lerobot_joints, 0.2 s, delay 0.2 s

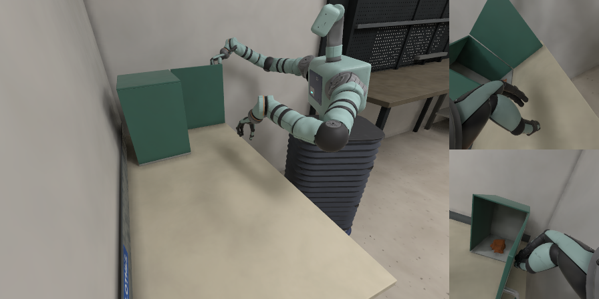R joints 66 68 -24 84 116 -76 43, 611 -267 341, 6 53 -85, 96 20 19, 0, tips 12 34 105, 18 42 105, 3 41 105. L joints 48 73 -41 128 84 -66 41, 447 179 134, 4 -3 -100, -73 68 -5, 40, tips 13 -13 105, 18 -66 105, 3 -66 105. Torso joints 228. Base. Camera 489 1064 590, 6 -86 -51, -100 -4 -4
{"right_j1.pos": 65.9, "right_j2.pos": 68.0, "right_j3.pos": -24.2, "right_j4.pos": 84.2, "right_j5.pos": 115.8, "right_j6.pos": -76.2, "right_j7.pos": 42.7, "right_grip.pos": 0, "right_thumb_x.pos": 12.4, "right_thumb_y.pos": 33.8, "right_thumb_z.pos": 104.7, "right_index_x.pos": 17.9, "right_index_y.pos": 41.6, "right_index_z.pos": 105.3, "right_middle_x.pos": 3.3, "right_middle_y.pos": 40.6, "right_middle_z.pos": 104.8, "left_j1.pos": 47.8, "left_j2.pos": 73.0, "left_j3.pos": -40.7, "left_j4.pos": 128.0, "left_j5.pos": 83.8, "left_j6.pos": -66.0, "left_j7.pos": 40.5, "left_grip.pos": 50, "left_thumb_x.pos": 12.7, "left_thumb_y.pos": -12.8, "left_thumb_z.pos": 104.7, "left_index_x.pos": 17.6, "left_index_y.pos": -65.5, "left_index_z.pos": 105.3, "left_middle_x.pos": 3.4, "left_middle_y.pos": -65.7, "left_middle_z.pos": 105.4, "t1.pos": 228.3, "forward.pos": 0.0, "left.pos": 0.0, "turn_left.pos": 0.0}

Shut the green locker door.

{"right_j1.pos": 62.6, "right_j2.pos": 64.4, "right_j3.pos": -27.0, "right_j4.pos": 105.0, "right_j5.pos": 86.4, "right_j6.pos": -64.4, "right_j7.pos": 68.0, "right_grip.pos": 0, "right_thumb_x.pos": 12.9, "right_thumb_y.pos": 37.8, "right_thumb_z.pos": 103.3, "right_index_x.pos": 17.0, "right_index_y.pos": 39.3, "right_index_z.pos": 104.6, "right_middle_x.pos": 3.4, "right_middle_y.pos": 40.5, "right_middle_z.pos": 104.5, "left_j1.pos": 47.7, "left_j2.pos": 72.8, "left_j3.pos": -40.8, "left_j4.pos": 127.7, "left_j5.pos": 83.7, "left_j6.pos": -66.0, "left_j7.pos": 40.3, "left_grip.pos": 50, "left_thumb_x.pos": 13.1, "left_thumb_y.pos": -12.0, "left_thumb_z.pos": 104.3, "left_index_x.pos": 17.6, "left_index_y.pos": -66.3, "left_index_z.pos": 105.0, "left_middle_x.pos": 3.4, "left_middle_y.pos": -65.8, "left_middle_z.pos": 105.4, "t1.pos": 229.0, "forward.pos": 0.0, "left.pos": 0.0, "turn_left.pos": 0.0}
